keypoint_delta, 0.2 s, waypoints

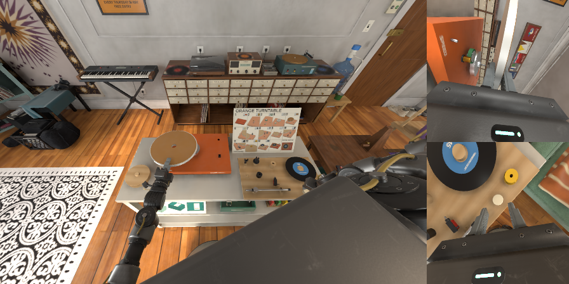R 495 712 290, 21 94 28, 80 0 -60, 44. L -237 642 422, 8 3 100, 0 -100 3, 14. Base. Head -24 49. Camera 790, 0 75 66, 100 0 0

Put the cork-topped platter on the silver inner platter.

R500500499500499500500500500 L551506527506505499506477502 B500500500
